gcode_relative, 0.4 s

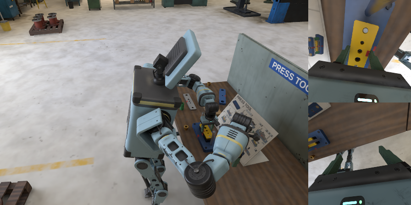R 345 -350 315, 0 1 -100, 0 -100 -1, 110. L 383 54 76, 0 1 -100, -100 -10 0, 56. Base. Camera -54 -941 1087, 5 80 -60, 100 -6 0

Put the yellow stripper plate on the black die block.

T2 G91 G1 X0.0 Y-0.1 Z-7.1 A0.0 B0.0 C0.0 S45.7
